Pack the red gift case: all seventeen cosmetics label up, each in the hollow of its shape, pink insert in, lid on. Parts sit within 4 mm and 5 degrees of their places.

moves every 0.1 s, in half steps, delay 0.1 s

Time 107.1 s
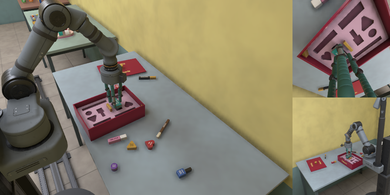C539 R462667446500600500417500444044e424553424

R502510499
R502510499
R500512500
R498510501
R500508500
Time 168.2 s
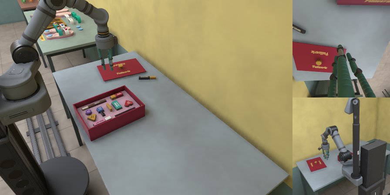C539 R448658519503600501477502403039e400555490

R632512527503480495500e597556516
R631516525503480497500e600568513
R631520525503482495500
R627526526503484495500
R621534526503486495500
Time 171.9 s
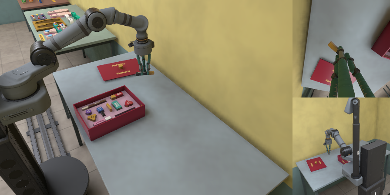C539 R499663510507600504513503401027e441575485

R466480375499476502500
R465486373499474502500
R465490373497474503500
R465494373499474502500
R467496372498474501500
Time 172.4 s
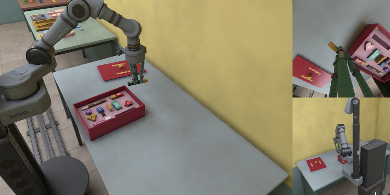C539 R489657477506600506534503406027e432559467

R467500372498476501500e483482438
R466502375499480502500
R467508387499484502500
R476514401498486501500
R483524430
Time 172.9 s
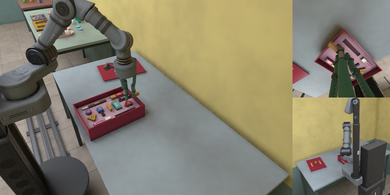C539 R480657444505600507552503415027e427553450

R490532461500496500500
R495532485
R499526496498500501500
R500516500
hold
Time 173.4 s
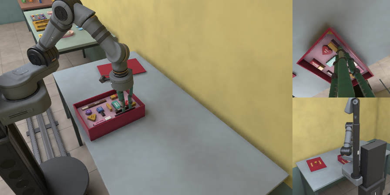C539 R477665434504600506556503417027e429555444

hold
R500500500
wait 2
R500502500
R502506499
R501508498499500498500
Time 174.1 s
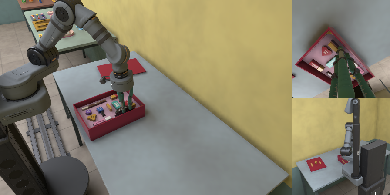C539 R477666434504600506556503417027e430556444

R501510498
R500510500
R502512499
R502512499
R500510500
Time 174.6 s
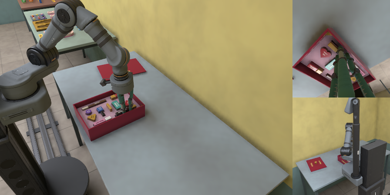C539 R477668433505600506556502417027e431557443

R498508501
hold
hold
hold
R500500500500500500500
hold
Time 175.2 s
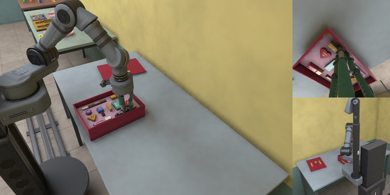C539 R477670433506600506556502417027e431557443

hold
hold
R500500500500500500510
hold
hold
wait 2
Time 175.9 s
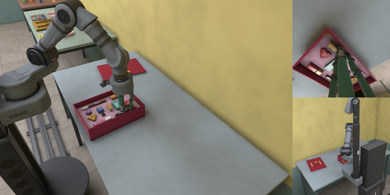C539 R477670433506600506556502417037e431557443

R500490500
R500480500499500502500
R498472507
R498468520
R491472553
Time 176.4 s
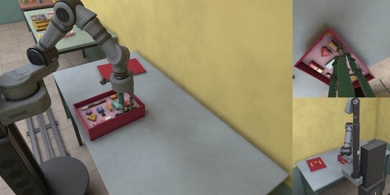C539 R477666434505600505556502417037e430556444

R485478586
R480484613498500501500
R478488628498500501503
R476490635499500502500
R476494635499500502504
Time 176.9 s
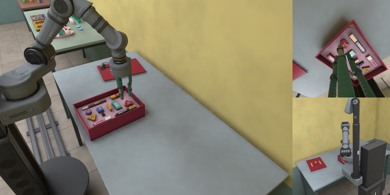C539 R474660458505600504556501417038e423552458

R476498635499500502500
R476498635
R476498635498500501500
R476500635
R478502634499500502500e489532572
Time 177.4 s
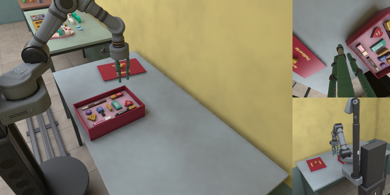C539 R467659494503600502555500417042e418554478

R478504634
R478508634
R478512634500500500500
R478516634
R480520632500500500500
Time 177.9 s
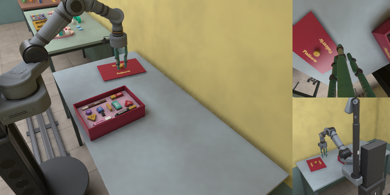C539 R461661531501600500555500417042e417565498

R483528614
R488538591
R494536556
R500530527
R505518509
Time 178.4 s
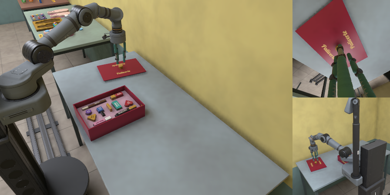C539 R456668558500600499555499417042e419582514

R505508503502500501500
hold
R502500499
hold
hold
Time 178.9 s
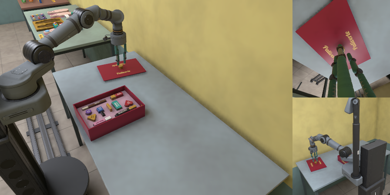C539 R457671559500600500555500417042e420585515

hold
R502512499
R502522499
R502528499
R500526500
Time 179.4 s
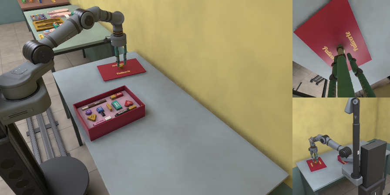C539 R457674559500600500555500417042e420586515

R500522500
R500516500499500498481
R502508501
hold
hold
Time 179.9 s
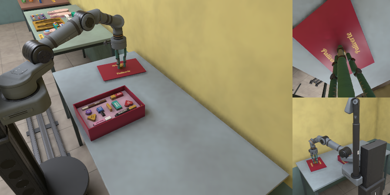C539 R457678559500600500555500417032e420588516

hold
hold
R500498500
R500490500500500500490
R501476498
R500454485
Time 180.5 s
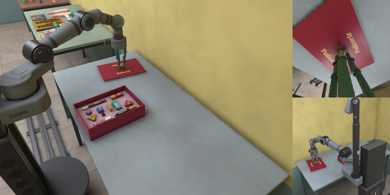C539 R457678559500600500555500417031e420588516

R499436469e487446477
R498432438e482428462
R497436409501498502500e476416442
R497448386499496502500e477414432
R495458374498494501500
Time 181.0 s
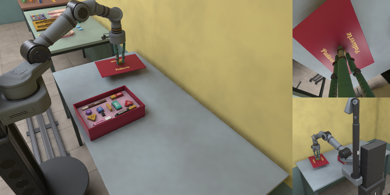C539 R457663547501600501556501417031e416572507

R495470368498494501500
R495476368497494503500
R496482365497494503500
R498486365496492501500
R496490365498492501500
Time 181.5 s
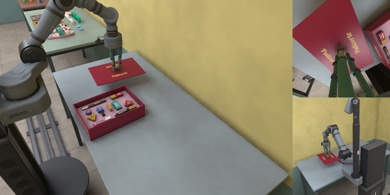C539 R456655512501600501561501420031e410554487

R496492365499492502500
R498494363497494503500
R498496365497494503500
R499498366498494501500
R498498371498494501500e502494445
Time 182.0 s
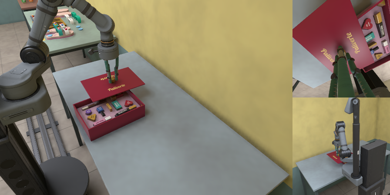C539 R455654476500600501566500425031e408545469

R497500382498496501500
R498502398498496501500
R500504418
R500506439
R500506460
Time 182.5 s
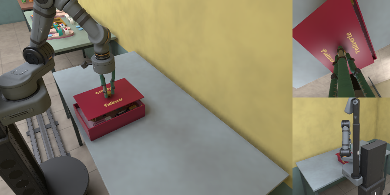C539 R454654447501600501569500428031e409544456

R499504477
R499502490
R499500496500498500500
hold
hold
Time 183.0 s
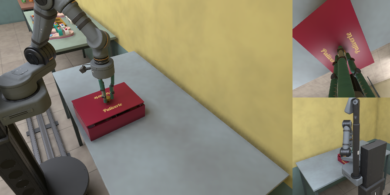C539 R454656441500600500570500428031e410544453

hold
R502500499
R504504499
R504508501
R504510501498500499500
R502510499
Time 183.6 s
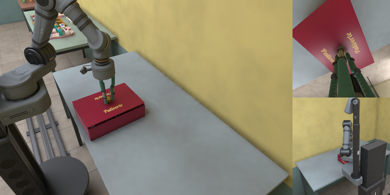C539 R455657441500600500570500428031e411545452

R500508500
R500508500
R500510500
hold
R500498500
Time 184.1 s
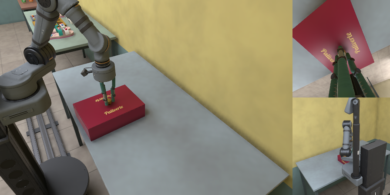C539 R455660441501600499570499428031e413546452

hold
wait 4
R500498500500500500510
R500500500500500500509
hold
hold
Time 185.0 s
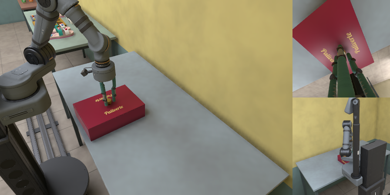C539 R455660441501600499570499429040e413546452

hold
R499492498
R499482498
R500468500
R501456502
R500438500
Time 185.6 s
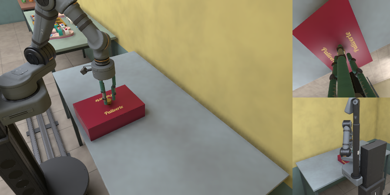C539 R455656441501600499570498429040e411544453

R499418498
R500412500
R500418500
R502436499
R502458499
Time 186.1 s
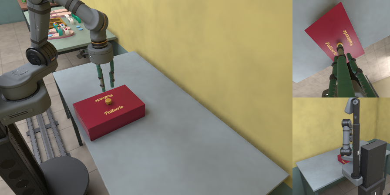C539 R455636441502600499570498429040e401539455

R500480500
R500494500
hold
hold
hold
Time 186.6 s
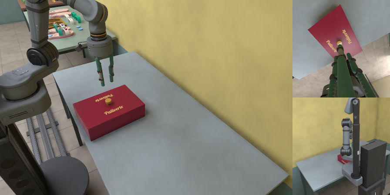C539 R455630441501600499570499429040e400539455

hold
hold
hold
hold
hold
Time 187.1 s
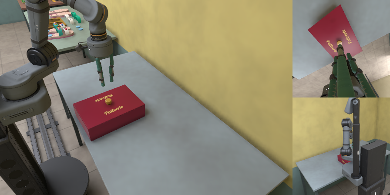C539 R455630441501600499570499429040e400539455

hold
hold
hold
hold
hold
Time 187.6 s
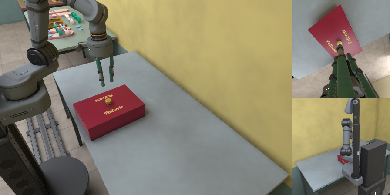C539 R455630441501600499570499429040e400539455

done
